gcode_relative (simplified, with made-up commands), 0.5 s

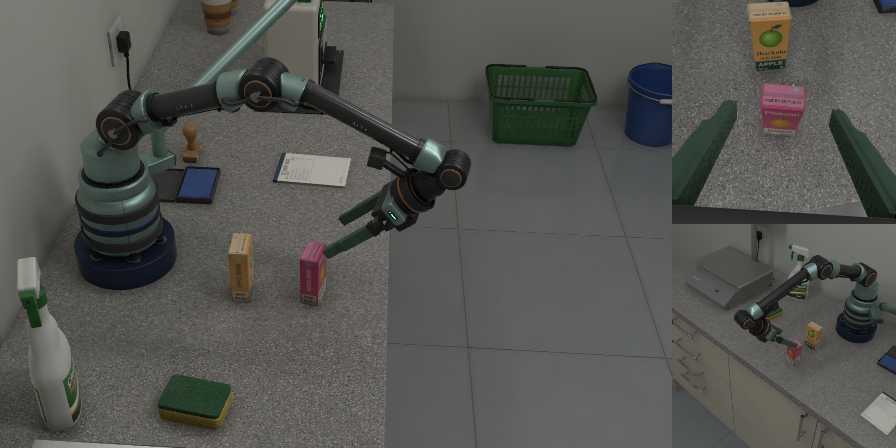R 334 212 147, -62 -39 -68, -53 85 0, 80. Camera 1153 -535 1007, -59 53 -60, 66 75 1

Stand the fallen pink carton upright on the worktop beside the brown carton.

G91 G1 X2.6 Y1.8 Z5.8 A0.2 B-0.5 C0.0 S80.0
